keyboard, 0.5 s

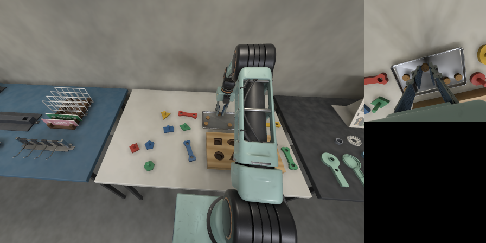R 243 706 624, 1 100 0, 100 -1 -7, 23. Base. Camera 750, 0 79 61, 100 0 0

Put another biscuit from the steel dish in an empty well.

> d12 r50 s95 x1
